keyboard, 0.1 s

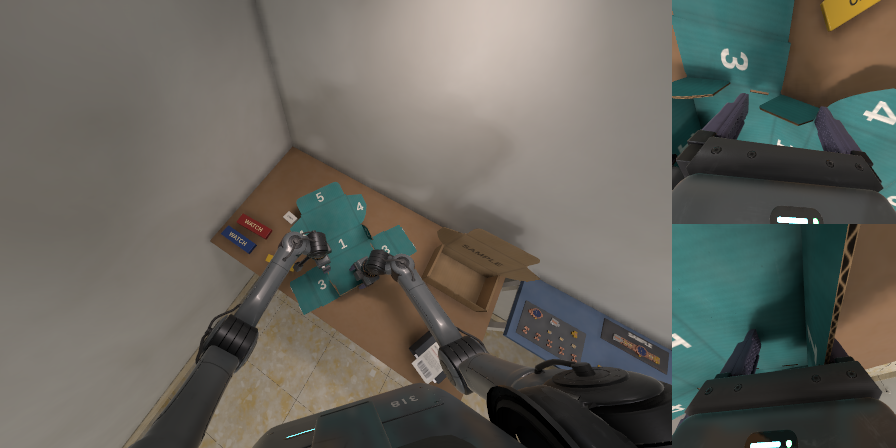R 90 953 136, -25 96 -10, 47 3 -88, 70. L -63 902 201, 0 100 0, -48 0 88, 94. Base. Camera 969, 0 93 36, 100 0 0

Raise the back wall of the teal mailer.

R> x1 L> d4 r6 s8 k1 x2
